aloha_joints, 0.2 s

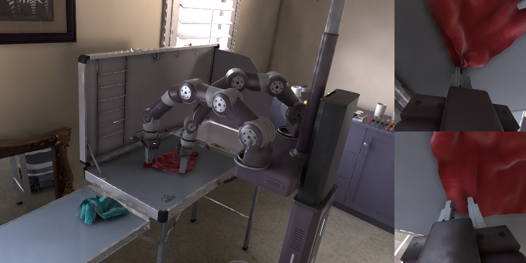R joints -36 46 32 72 -1 27 8, 434 82 809, 6 3 -100, 49 -87 0, 34. L joints -3 61 16 58 0 45 -112, 577 160 822, -1 0 -100, -91 42 0, 2. Torso joints 713. Base. Camera -379 1268 1580, 50 -78 -37, -81 -57 11
[-0.054, 1.066, 0.284, 1.006, 0.006, 0.791, -1.956, 0.02, -0.634, 0.794, 0.560, 1.250, -0.024, 0.464, 0.142, 0.36, 0.713, 0.000, 0.000, 0.000]

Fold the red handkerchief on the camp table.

[-0.054, 1.066, 0.284, 1.005, 0.006, 0.792, -1.956, 0.05, -0.632, 0.803, 0.560, 1.244, -0.023, 0.462, 0.140, 0.36, 0.713, 0.000, 0.000, 0.000]
